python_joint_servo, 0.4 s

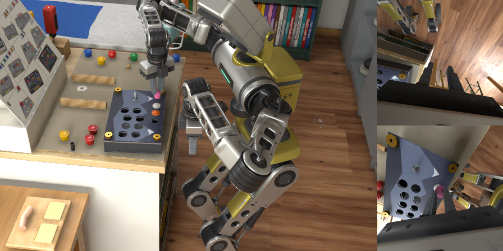R joints 105 50 -86 133 -73 95 157, 298 -155 991, 0 -1 -100, -96 -29 0, 17. L joints 103 56 -77 136 -68 101 -113, 279 179 1016, 0 0 -100, 29 96 0, 34. Torso joints 365. Base. Camera 677 1253 2071, -26 -72 -65, -95 31 4
right.servo_j([1.826, 0.867, -1.507, 2.323, -1.274, 1.655, 2.748])
right.gripper.move(0.017)
left.servo_j([1.800, 0.970, -1.349, 2.376, -1.179, 1.755, -1.976])
left.gripper.move(0.034)
torso.move(0.365)
base.move(0.000, 0.000, 0.000)

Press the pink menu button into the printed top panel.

right.servo_j([1.789, 0.563, -1.533, 2.121, -1.335, 1.606, 2.834])
right.gripper.move(0.008)
left.servo_j([1.800, 0.971, -1.348, 2.376, -1.179, 1.754, -1.976])
